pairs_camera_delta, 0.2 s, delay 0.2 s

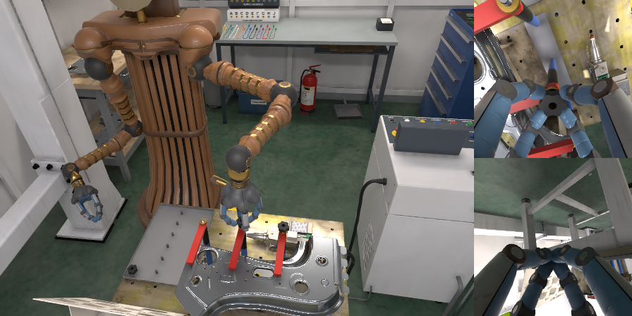R -699 298 1689, 54 83 -17, 70 -55 -45, 6, tips 0 -14 178, 11 -2 179, 1 11 179, -10 -1 179. L 18 222 1207, 5 78 62, -21 -60 77, 34, tips 0 27 177, 27 -1 178, -1 -27 178, -26 0 178. Base. Camera 1233, -5 -78 -62

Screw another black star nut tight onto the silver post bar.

R: position x=+0 y=+0 z=+0 rotation rx=+0.0 ry=+0.1 rz=-0.1 grip=-6 thumb thumb_x=+0 thumb_y=+2 thumb_z=-1 index index_x=-5 index_y=-1 index_z=-2 middle middle_x=+0 middle_y=-3 middle_z=-2 ring ring_x=+4 ring_y=+1 ring_z=-2 | L: position x=+0 y=+0 z=+0 rotation rx=+2.3 ry=+34.2 rz=+27.1 grip=-15 thumb thumb_x=+0 thumb_y=-9 thumb_z=-5 index index_x=-16 index_y=+3 index_z=-8 middle middle_x=+3 middle_y=+16 middle_z=-8 ring ring_x=+15 ring_y=-1 ring_z=-8 | base forward=+0 left=+0 turn_left=+0.0
